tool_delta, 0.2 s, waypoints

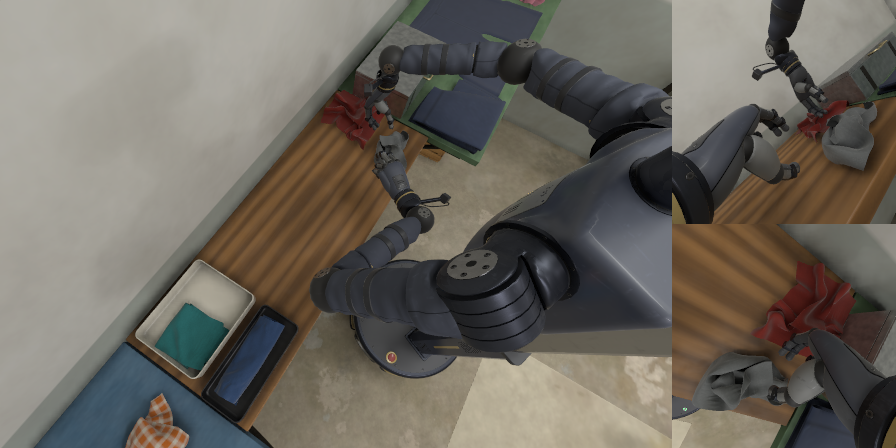R 210 800 690, 47 79 -39, -61 61 50, 51, tips 15 14 124, 24 80 125, 7 80 125, -10 41 65, -21 39 60. L 197 779 505, -27 73 63, 29 68 -67, 53, tips 15 -13 124, 24 -80 125, 6 -81 125, -10 -40 66, -21 -39 60. Base. Camera 876, 6 92 38, 100 -7 0

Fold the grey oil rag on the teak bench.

R502505505507501502501t500500500i500501500m500500500r500500500l500500500 L531521506501495495502t500500500i500499500m500500500r500500500l499500500 B500500500
